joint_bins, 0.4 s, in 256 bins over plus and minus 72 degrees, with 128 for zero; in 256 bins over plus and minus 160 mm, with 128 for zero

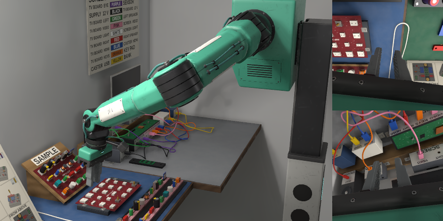R joints 16 59 -32 108 34 -67 51, 571 -431 194, 49 -13 -87, 25 97 0, 27. L joints 45 77 -75 102 70 -57 19, 482 494 155, 13 -2 -99, 18 98 1, 23. Torso joints 849. Base. Camera -226 1705 803, 34 -89 -29, -93 -36 1

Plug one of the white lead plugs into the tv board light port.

127 129 128 129 129 128 128 62 124 115 124 107 127 133 137 53 127 128 128 128
